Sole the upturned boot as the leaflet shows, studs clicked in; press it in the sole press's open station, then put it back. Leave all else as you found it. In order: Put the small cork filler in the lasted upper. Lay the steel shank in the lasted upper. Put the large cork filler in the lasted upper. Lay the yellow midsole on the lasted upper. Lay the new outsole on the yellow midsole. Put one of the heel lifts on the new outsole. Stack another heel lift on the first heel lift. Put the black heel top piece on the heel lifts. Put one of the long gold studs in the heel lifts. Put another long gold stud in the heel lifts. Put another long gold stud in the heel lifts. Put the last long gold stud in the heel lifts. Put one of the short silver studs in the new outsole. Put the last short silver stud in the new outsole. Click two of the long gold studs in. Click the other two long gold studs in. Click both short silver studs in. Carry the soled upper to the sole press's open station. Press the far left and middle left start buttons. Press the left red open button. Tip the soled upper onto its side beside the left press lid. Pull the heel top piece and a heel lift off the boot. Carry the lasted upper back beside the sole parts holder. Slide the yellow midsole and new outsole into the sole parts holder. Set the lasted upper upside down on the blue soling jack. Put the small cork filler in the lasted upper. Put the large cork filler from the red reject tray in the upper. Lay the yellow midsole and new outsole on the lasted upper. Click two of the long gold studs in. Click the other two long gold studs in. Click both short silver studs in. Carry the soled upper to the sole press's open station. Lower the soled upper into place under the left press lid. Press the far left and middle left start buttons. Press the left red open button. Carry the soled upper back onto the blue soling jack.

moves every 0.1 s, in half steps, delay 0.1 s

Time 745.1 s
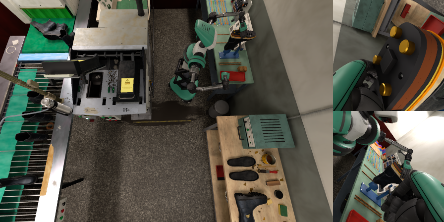C574 R649802434527587541499457590000t521544580i517548624m506544574r490540566l478539560e570814403 L733822590545589497501503600081t517499625i522403625m505402626r489400621l473408608e646813648

L494516498
L494516500
L494516500
L494516498
L494516498
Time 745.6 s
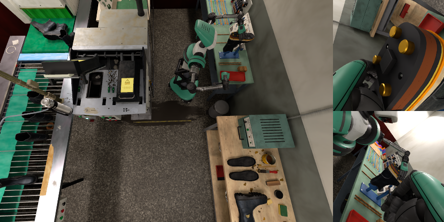C574 R649802434527587541499457590000t521544580i517548624m506544574r490540566l478539560e570814403 L732829590545589496501503600081t517499625i522403625m505402626r489400621l473408608e644816649

L494518500
L494518500
L494520500
L494522498
L494524498
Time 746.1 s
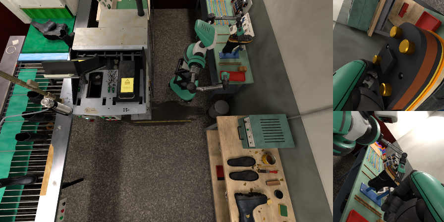C574 R649802434527587541499457590000t521544580i517548624m506544574r490540566l478539560e570814403 L732837590545589496501504600081t517499625i522403625m505402626r489400621l473408608e642819650

L494524498
L494526500
L494526500e491502505
L496520500
L494514498t502445489r499508501
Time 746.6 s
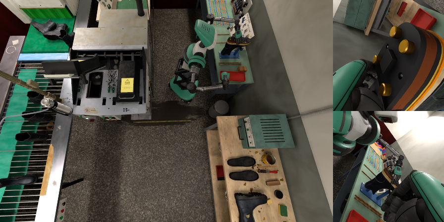C574 R649802434527587541499457590000t521544580i517548624m506544574r490540566l478539560e570814403 L732847590545589496501504600081t517499625i522403625m505402626r489400621l473408608e640821650

L494508498
L494508498
L496508500
L496506500
L494498500t498445489
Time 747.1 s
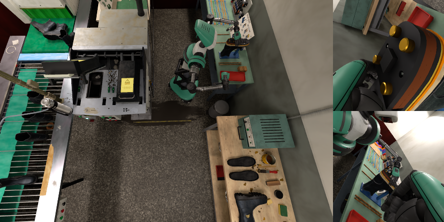C574 R649802434527587541499457590000t521544580i517548624m506544574r490540566l478539560e570814403 L733852590545589496501504600081t520499625i521403625m505402626r488401622l473408608e639822651

hold
hold
hold
L498504499t498458494i499522501m500513499r500506501
Lt499485500i500508501m500505500r500502500l500499500
Lt500501500i500499500m500499500r500499500
